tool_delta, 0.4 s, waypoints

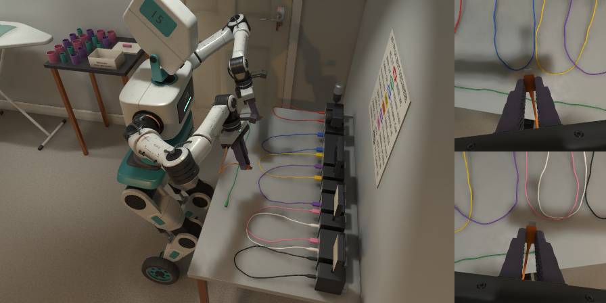R 47 946 960, 26 95 -14, -46 -1 -89, 16. L 106 946 1252, 30 95 2, 7 0 -100, 16. Base. Camera 1159, -1 68 74, 100 2 0

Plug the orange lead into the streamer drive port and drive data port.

R501500501500500500484 L501500501500499500485 B506500500
